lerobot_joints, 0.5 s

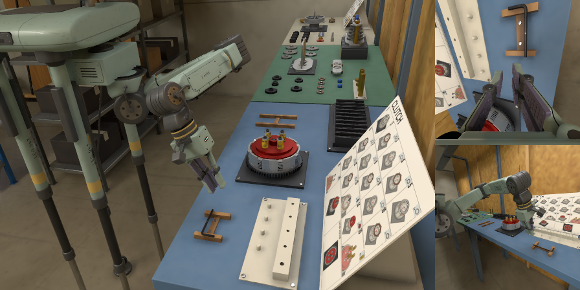R joints -26 110 78 130 90 93 -11, 578 -239 93, 41 1 -91, -91 9 -41, 16. Torso joints 617. Base. Camera 834 -919 605, -29 82 -49, 95 29 -8
{"j1.pos": -25.7, "j2.pos": 110.4, "j3.pos": 77.6, "j4.pos": 129.9, "j5.pos": 89.9, "j6.pos": 93.2, "j7.pos": -10.9, "grip.pos": 13, "t1.pos": 616.9, "forward.pos": 0.0, "left.pos": 0.0, "turn_left.pos": 0.0}

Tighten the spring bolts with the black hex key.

{"j1.pos": -9.6, "j2.pos": 108.9, "j3.pos": 86.7, "j4.pos": 128.9, "j5.pos": 99.0, "j6.pos": 95.7, "j7.pos": -29.8, "grip.pos": 11, "t1.pos": 617.3, "forward.pos": -0.1, "left.pos": 0.0, "turn_left.pos": 0.0}
